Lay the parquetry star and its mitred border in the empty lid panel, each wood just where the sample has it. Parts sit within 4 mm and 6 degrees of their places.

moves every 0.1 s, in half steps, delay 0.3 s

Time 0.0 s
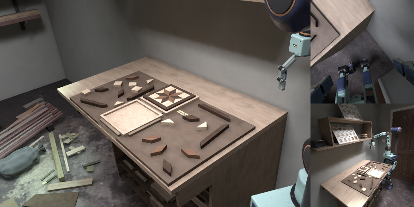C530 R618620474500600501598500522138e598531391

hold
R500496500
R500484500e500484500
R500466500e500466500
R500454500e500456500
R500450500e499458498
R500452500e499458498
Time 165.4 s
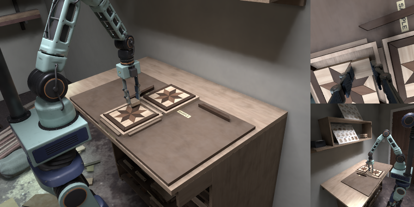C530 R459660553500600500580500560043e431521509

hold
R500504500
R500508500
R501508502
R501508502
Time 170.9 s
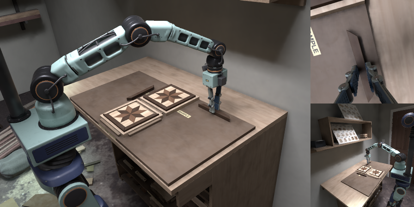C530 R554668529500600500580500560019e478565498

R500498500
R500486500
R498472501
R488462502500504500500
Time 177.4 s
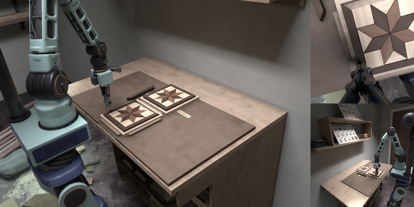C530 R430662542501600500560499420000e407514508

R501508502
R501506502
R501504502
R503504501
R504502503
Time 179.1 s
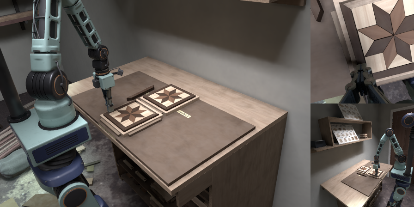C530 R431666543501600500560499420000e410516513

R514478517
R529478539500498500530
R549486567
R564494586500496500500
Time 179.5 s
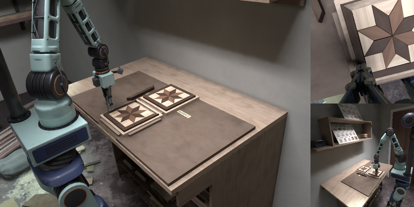C530 R431664543501600500560499420000e409516511

R574498598500496500500
R574500598500496500500
R576502602502494499500
R574506598502494499500
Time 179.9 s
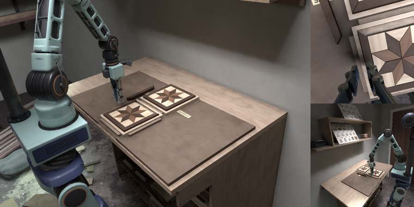C530 R443661558500600499562499421027e412518516

R569508594502496499500
R560510583502496499500
R541508557
R524506530
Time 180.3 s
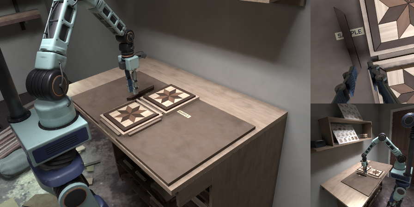C530 R459661580500600499565499424030e421529529

R509502511
hold
hold
hold
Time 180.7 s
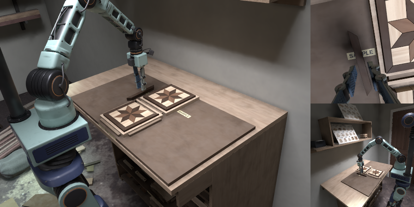C530 R467663591500600499566499425030e426538536

R499508498
R497518499
R497522499
R500522500
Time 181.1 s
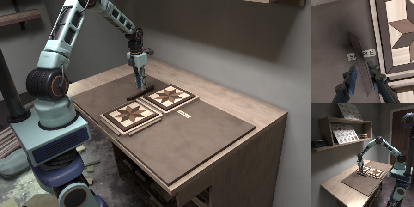C530 R467663591500600500566500425030e427538536

R500516500
R500508500
hold
R500502500500500500481
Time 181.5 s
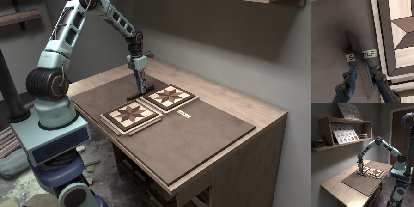C530 R466668591500600499566499425030e427540538

hold
hold
hold
hold
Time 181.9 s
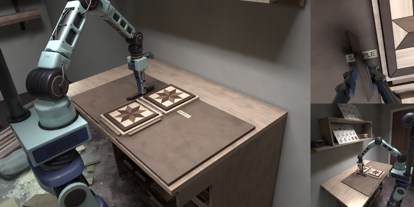C530 R466668591500600500566500425024e428540538

hold
R500498500
R500486500
R499470498
R502462495500504500500e484480488
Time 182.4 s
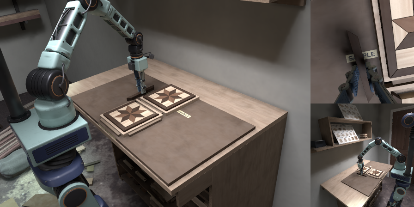C530 R466668591500600500566500425018e428541538

R502462487500514500500
R504472475500530500500
R507484459500544500500
R508494449500556500500
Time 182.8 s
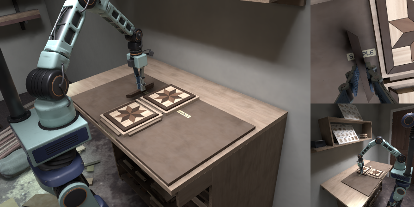C530 R467663590500600500565500424018e426538536

R510498444498560501500
R509500442498560501500
R509500442499560498500
R510500444499562498500
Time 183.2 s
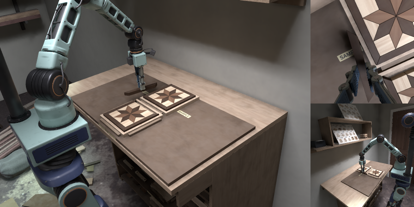C530 R468659582500600500538500408018e423533533

R510500444500562500500
R511500446500560500500
R510500444498560501500
R508500445497558499500
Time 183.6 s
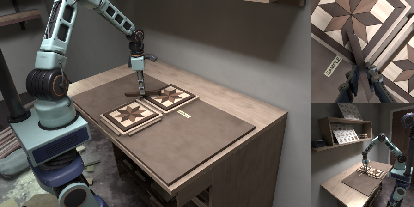C530 R470659570500600500493500400018e421529529

R508502445499560498500
R509504447499558498500
R508504452500550500500
R505504468500534500500
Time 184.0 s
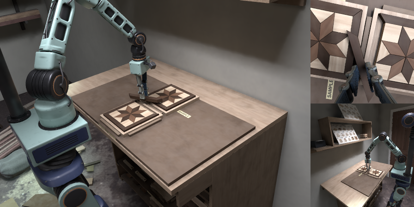C530 R472659558499600499450499414018e420527527

R503504485500518500500
R502502495
hold
R500500500500500500500
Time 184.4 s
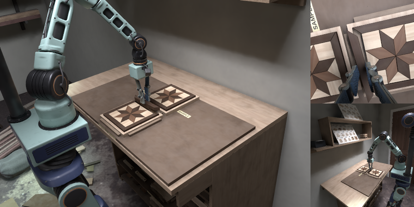C530 R473660548500600500422500438018e419526525

R500500500
hold
R499504498
R499508498
R500510500500502500500
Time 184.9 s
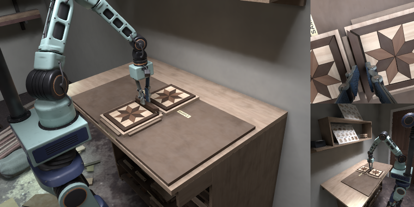C530 R474661547500600500420499440018e419526525

R500508500
R497508499
R494506497503500501500
R496506497
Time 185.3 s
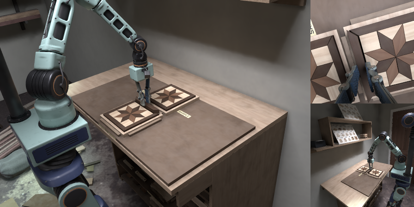C530 R473662547499600500420499441018e420526526

R499506498504500503500
hold
R501502497
R501502497497498499500
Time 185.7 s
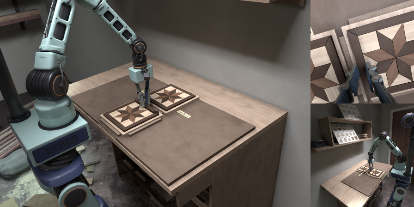C530 R473664547499600501420500441018e421527526

R500506500496500497500
hold
R500502500499500498500
hold
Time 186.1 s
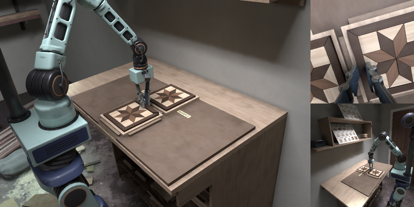C530 R473665546499600501420499440018e422527526

R500500500500500500510
R500500500500500500506
hold
hold
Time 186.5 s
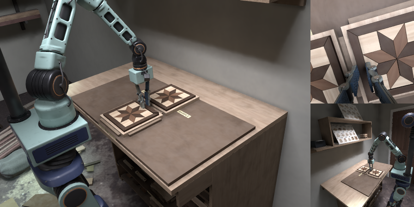C530 R473665547500600500420500440019e421527527

hold
hold
R500478500
R500456500500500500540
R497440499500500500540
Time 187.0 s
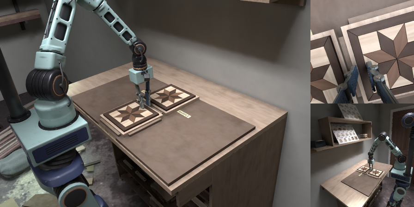C530 R473665546500600500420500440024e421527527

R496430497498500501540
R488428491498500501540
R477430483500500500530
R468446476
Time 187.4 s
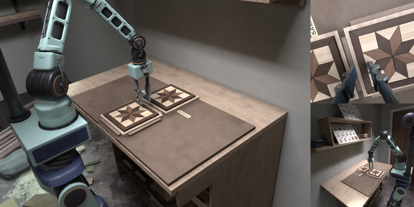C530 R473659546500600500420500440031e417523522

R465464474
R473482481
R484494488
hold
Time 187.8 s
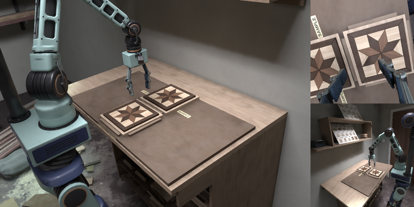C530 R469644544500600500420500440080e410516511

hold
hold
hold
hold
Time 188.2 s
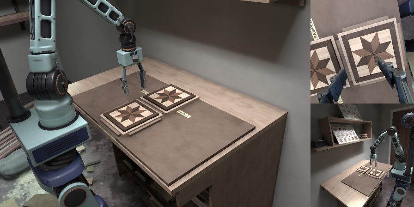C530 R464640540500600500420500440080e407513506

hold
hold
hold
hold
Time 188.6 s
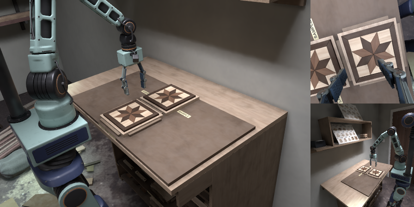C530 R464640540500600500420500440080e408513506

hold
hold
hold
hold
